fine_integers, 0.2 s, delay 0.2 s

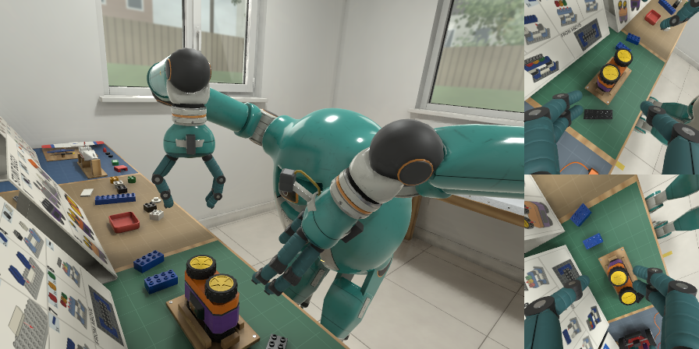R 468 19 1022, -1 -1 -100, -92 39 0, 60, tips 0 -40 145, 12 37 146, -12 37 146. L 433 235 999, 18 -57 -80, -84 -52 18, 81, tips 0 50 145, 12 -49 147, -12 -49 147. Base. Camera 710 515 1255, -61 -73 -31, -78 63 6
46817,1870,102151,17320,-26099,42,6026,0,-3989,14535,1152,3747,14637,-1152,3747,14637,43266,23451,99937,23243,-12063,6213,8150,0,4968,14550,1151,-4891,14702,-1152,-4892,14702,0,0,0

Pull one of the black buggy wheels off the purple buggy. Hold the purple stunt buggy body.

47047,5807,98581,20963,-23294,17,6236,0,-4092,14559,1151,3903,14658,-1152,3903,14658,45078,23363,96371,20331,-14274,7416,8201,0,5054,14569,1152,-4937,14699,-1151,-4938,14699,-2,-12,-1
